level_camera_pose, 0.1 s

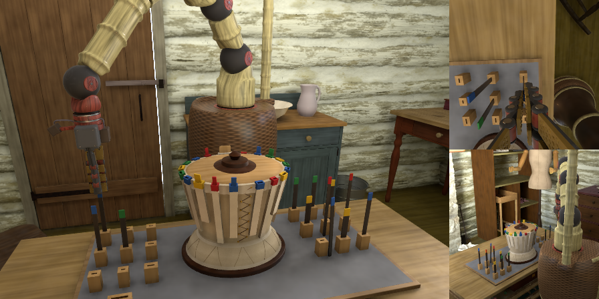R -343 358 756, 0 100 0, -22 0 97, 2. Base. Camera 551, 0 32 95, 100 0 0
R414589439500600500478500597002 B500500500

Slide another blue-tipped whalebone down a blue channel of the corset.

R414589439500600501478500597000
